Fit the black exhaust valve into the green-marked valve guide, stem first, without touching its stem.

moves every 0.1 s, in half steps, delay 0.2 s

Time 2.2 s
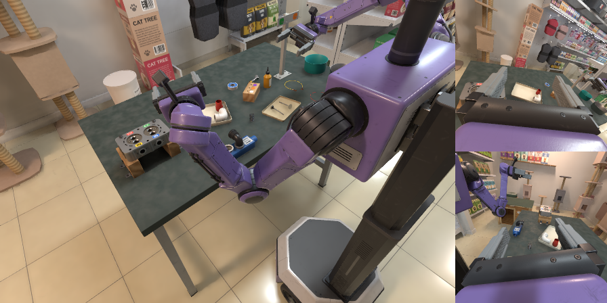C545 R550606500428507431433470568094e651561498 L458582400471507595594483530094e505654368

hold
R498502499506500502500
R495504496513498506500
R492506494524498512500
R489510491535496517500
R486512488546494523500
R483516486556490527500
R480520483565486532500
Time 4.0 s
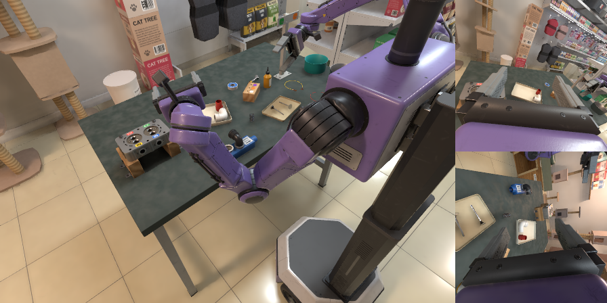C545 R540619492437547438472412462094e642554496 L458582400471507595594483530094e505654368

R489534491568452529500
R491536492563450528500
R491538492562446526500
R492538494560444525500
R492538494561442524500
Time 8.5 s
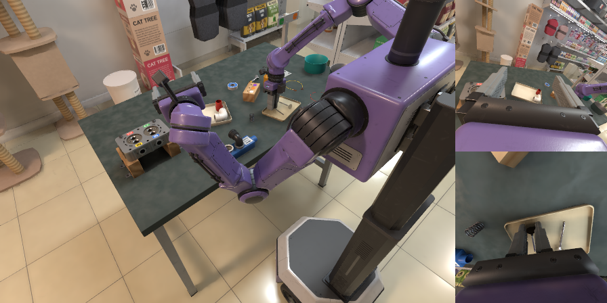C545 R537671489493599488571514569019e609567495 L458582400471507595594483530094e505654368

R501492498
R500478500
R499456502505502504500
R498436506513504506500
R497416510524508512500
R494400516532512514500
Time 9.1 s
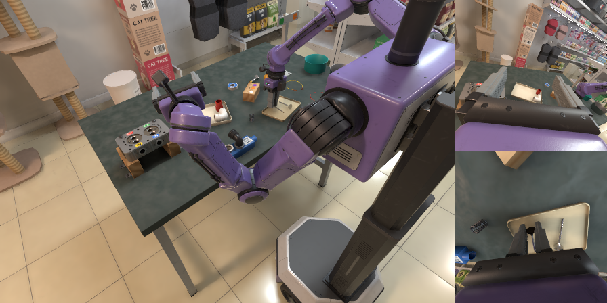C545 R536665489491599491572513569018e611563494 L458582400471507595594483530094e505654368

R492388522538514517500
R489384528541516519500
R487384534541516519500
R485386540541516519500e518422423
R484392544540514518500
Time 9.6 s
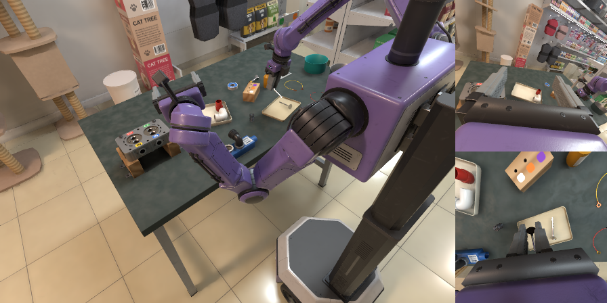C545 R535642494478596519577505563018e616542480 L458582400471507595594483530094e505654368

R484404547537512516500
R485422542531510513500
R487442536523510509500
R491462526515506507500
hold
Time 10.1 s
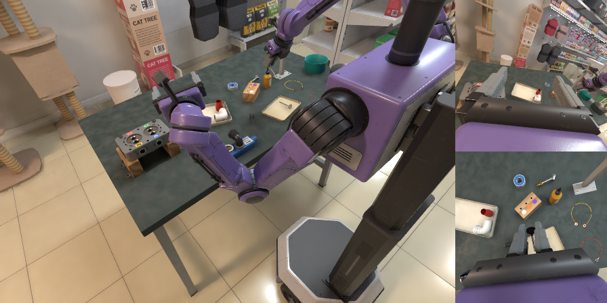C545 R531622503471584545583499556018e618531467 L458582400471507595594483530094e506654368

R498494506503500503500
hold
R500500500
hold
B500500503
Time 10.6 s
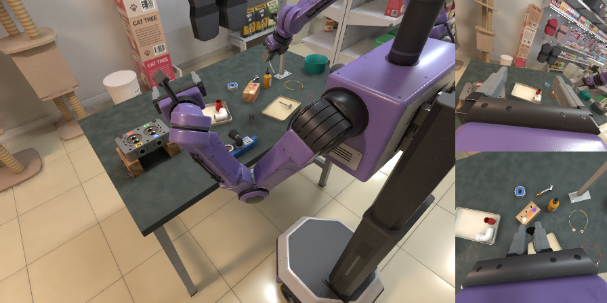C545 R531620505469582548583499555018e617530465 L458582400471507595594483530094e505654368

B500500510
B500500522
R498500499 L500500497 B500500534
B500500546
B500500556
R497500497 L500500497 B500500564
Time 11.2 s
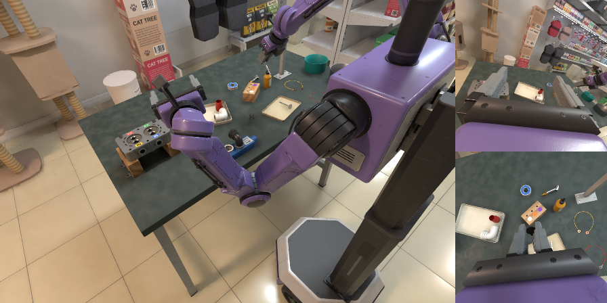C545 R522620500466582546579499561018e610530466 L457582390464507593592483536094e507654359

B500500571
B500500577
L500500497 B500500582
R500498497 B500500585
B500500585
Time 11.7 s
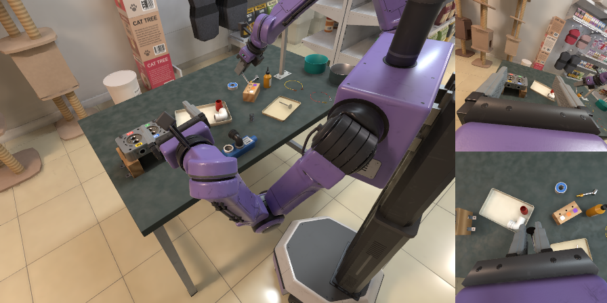C545 R496620477456582536562499578018e588530466 L460582355443507582580483557094e516654336

B500500584
L503498500 B500500581
B500500577
R502500501 B500500570
L500500503 B500500562
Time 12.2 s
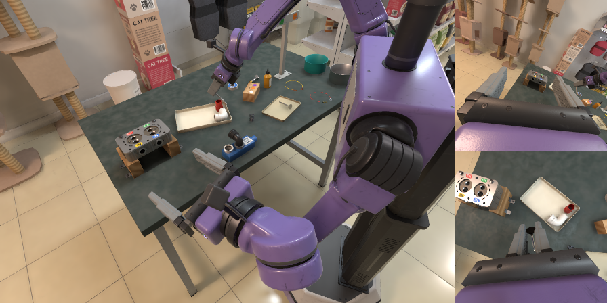C545 R473620442448582522537499593018e565530458 L474582315422507562560483578094e533654313

B500500553
R502500504 B500500543
B500500531
B500500519
R500500503 L497498503
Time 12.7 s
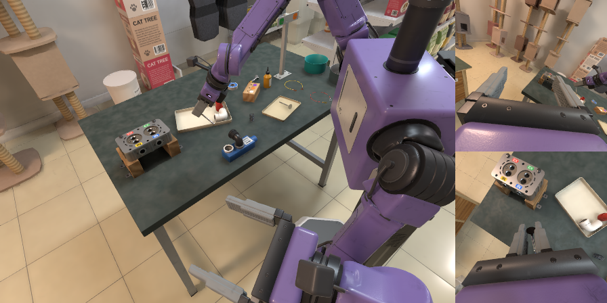C545 R464620416444582512518499598018e552530451 L489582291411507546544483588094e546654302

R500500506
L497500503
hold
hold
hold
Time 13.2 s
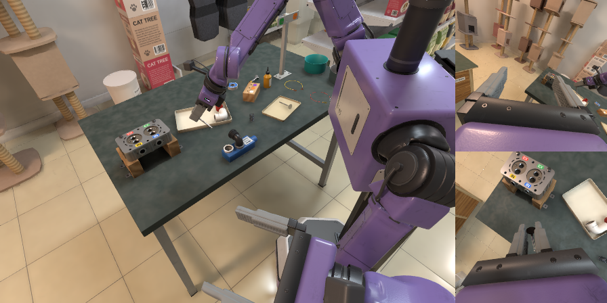C545 R463620414444582510516499599018e551530450 L491582289410507544542483589094e547654302

R481496507502502504500
R460492516504504511500
R433488527506506518500
R415486532508508525500
R399486538509508529500
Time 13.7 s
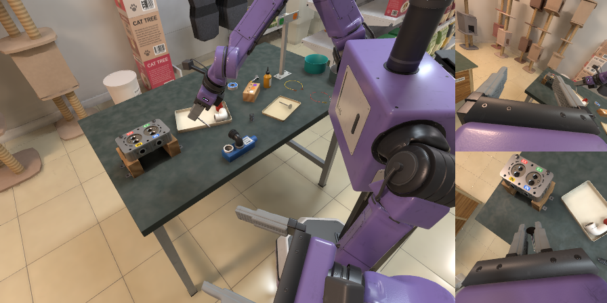C545 R459619416442580512518498598018e550531448 L491582289410507544542483589094e547654302

R391488541510510532500
R387492543510510532500e456538447
R387496543510510532500e452546448
R395502539508508531500e451552453
R408506534508508528500e452554467
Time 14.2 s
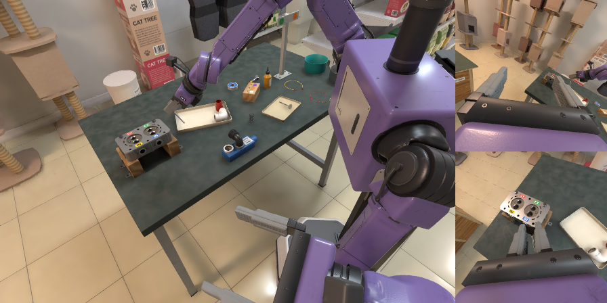C545 R437617424428566522525496597018e542538438 L491582289410507544542483589094e547654302

R428508526506506524500e458548488
R449508520506506518500e466540497
R471506512e481524497
R486504507
hold
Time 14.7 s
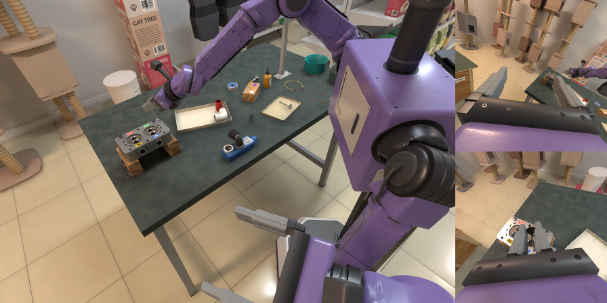C545 R420618430419551529531496595018e533547434 L491582289410507544542483589094e547654302

hold
hold
hold
R490502505503500508500e493510499
R482502506507500519500e487518500
R475506508511500530500e479530500
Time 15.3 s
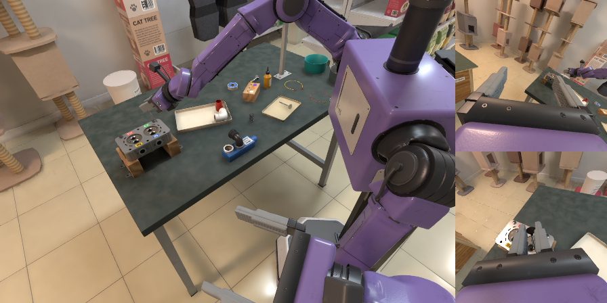C545 R419619431419550529532496595018e533548434 L491582289410507544542483589094e547654302

R474510506511500536500e473538504
R480518504513500537500e469546508
R490524502513500537500e470550511
R497534500511498530500e472550508
R500544500506498521500
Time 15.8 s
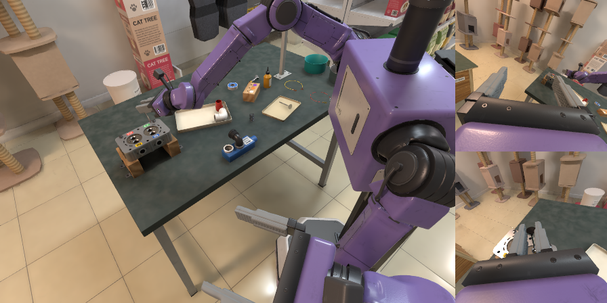C545 R414621432410529533533496594018e527556435 L491582289410507544542483589094e547654302

R500544500
R500540500
R500528500502500501500
R500520500
hold
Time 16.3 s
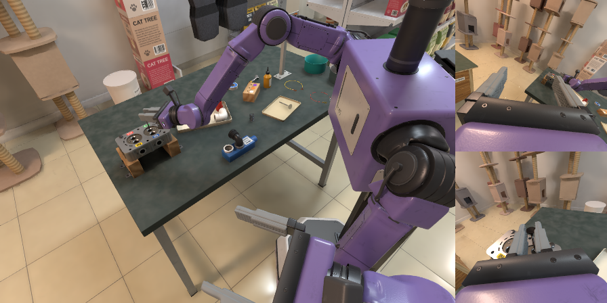C545 R414629432407516533533496594018e523564435 L491582289410507544542483589094e547654302

R502506501
hold
hold
hold
hold
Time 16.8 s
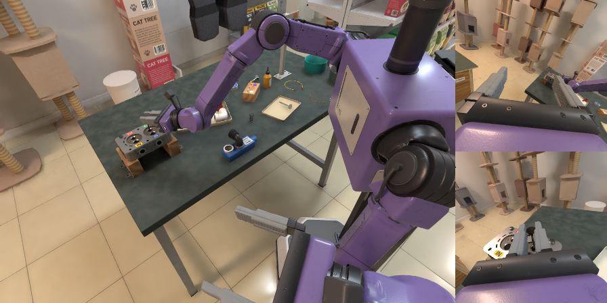C545 R414632432407516533533496594018e523565435 L491582289410507544542483589094e547654302

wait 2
R500502500
R500504500
R500508500
R500508500
R500508500
R500508500
R500510500
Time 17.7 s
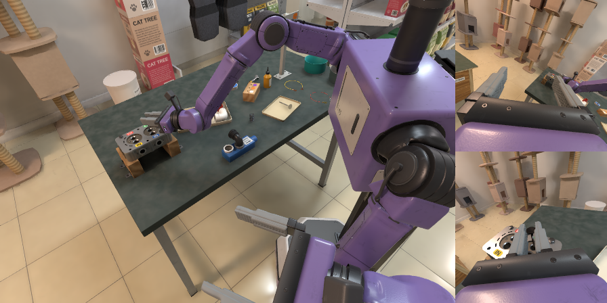C545 R414633432407516533533496594018e523566434 L491582289410507544542483589094e547654302

R502512501
R502512501
R502512501
R502512501
R500512500
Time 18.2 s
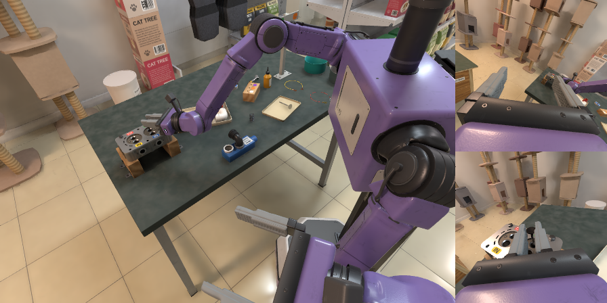C545 R414635432407516533533496594018e522568434 L491582289410507544542483589094e547654302

R500512500
R500512500
R502512501
R502512501
R502514501
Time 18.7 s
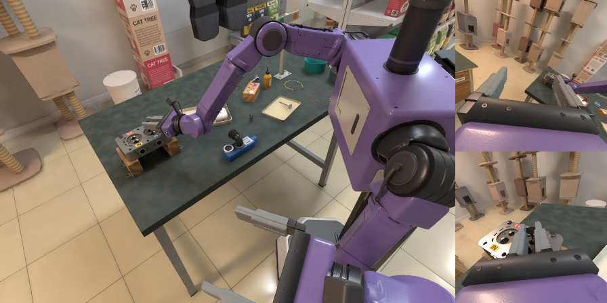C545 R414638432407516533533496594018e521570434 L491582289410507544542483589094e547654302

R502512501
hold
hold
hold
R500500500500502500511
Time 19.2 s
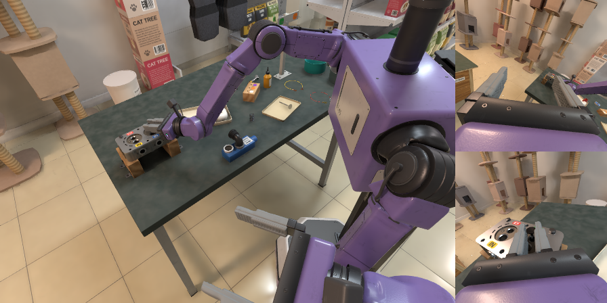C545 R414640432407516533532496595018e521572434 L491582289410507544542483589094e547654302

hold
hold
hold
R500498500
R503488500
R503476500498498499500
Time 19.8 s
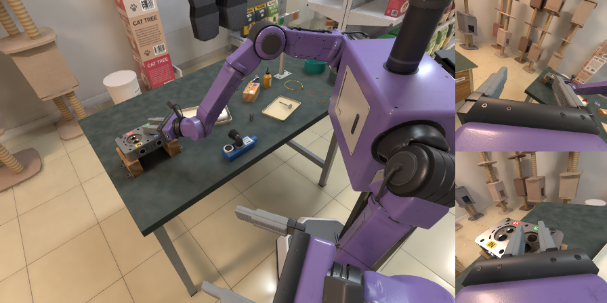C545 R414640432407516533533496594029e521572433 L491582289410507544542483589094e547654302

R507458498497500492500e514454512
R514444496493500484540e523432517
R528428492488502474500e536410520
R539424488483502467500e549400523
R547426482481502463500
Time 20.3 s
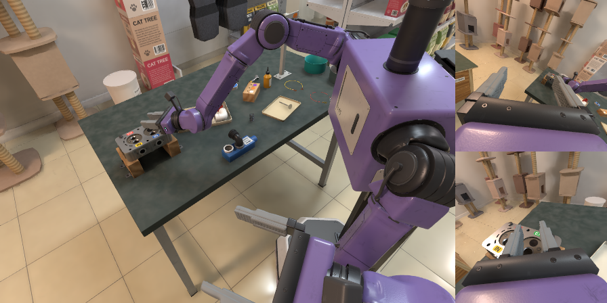C545 R416631432409524533533497594065e524561436 L490582289410507544542483589094e547654302

R550436482483500464500
R543454484486500473500
R532468488491500479500
R519484493495500488500
hold
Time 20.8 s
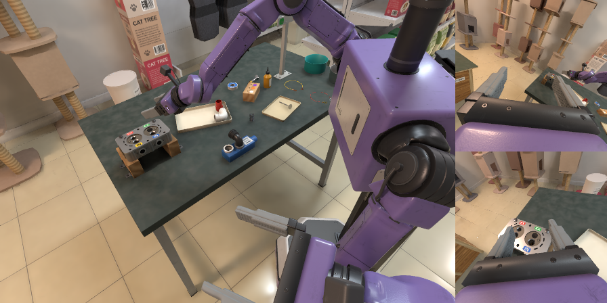C545 R426618428417547529533500594069e534545440 L491582289410507544542483589094e547654302

hold
hold
hold
hold
hold
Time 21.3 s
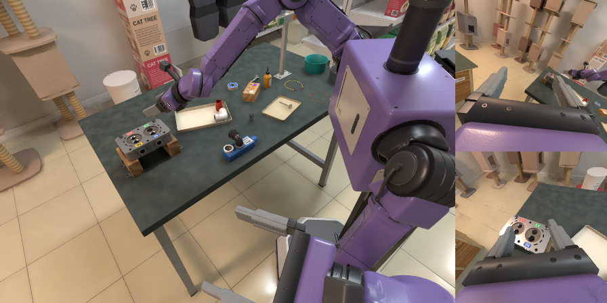C545 R427617428418550529533500594069e535544441 L491582289410507544542483589094e547654302

hold
hold
hold
hold
hold
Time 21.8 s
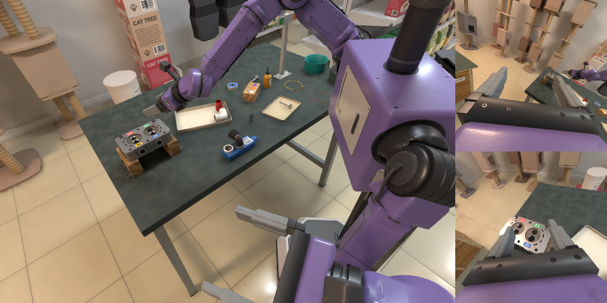C545 R427618428418550529533500594069e535544441 L491582289410507544542483589094e547654302

done
